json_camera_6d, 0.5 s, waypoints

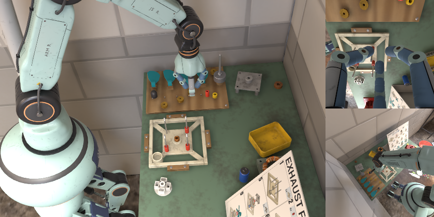R 93 -69 1196, 11 64 76, 87 32 -39, 24, tips 0 -20 147, 17 10 147, -17 10 146. Base. Camera 1035, -10 -64 -77
{"arm": {"position": [0.093, -0.069, 1.196], "rotation": [0.489, -0.702, 0.517, 0.865, 0.316, -0.390], "gripper": 0.024, "thumb": [0.000, -0.020, 0.147], "index": [0.017, 0.010, 0.147], "middle": [-0.017, 0.010, 0.146]}, "base": [0.000, 0.000, 0.000]}

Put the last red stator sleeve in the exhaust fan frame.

{"arm": {"position": [0.148, -0.122, 1.272], "rotation": [0.488, -0.707, 0.512, 0.865, 0.316, -0.389], "gripper": 0.024, "thumb": [0.000, -0.021, 0.147], "index": [0.017, 0.010, 0.147], "middle": [-0.018, 0.010, 0.147]}, "base": [0.000, 0.000, 0.000]}
